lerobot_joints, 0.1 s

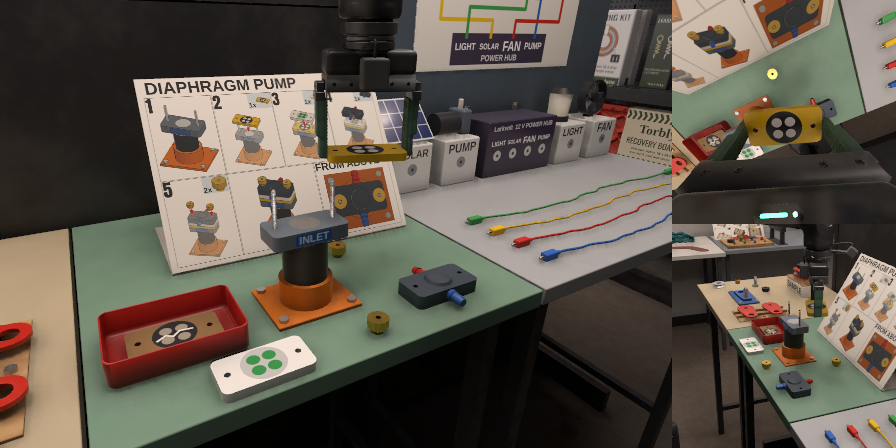R joints -64 37 63 0 80 36, 370 478 196, 0 0 -100, 46 -89 0, 103. Torso joints 430. Camera -204 329 340, 87 29 -40, 32 -95 1
{"j1.pos": -63.7, "j2.pos": 36.9, "j3.pos": 63.5, "j4.pos": -0.2, "j5.pos": 79.5, "j6.pos": 36.3, "grip.pos": 93, "t1.pos": 430.2}

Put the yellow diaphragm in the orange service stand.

{"j1.pos": -68.4, "j2.pos": 36.7, "j3.pos": 63.4, "j4.pos": 0.3, "j5.pos": 79.8, "j6.pos": 31.5, "grip.pos": 85, "t1.pos": 430.2}
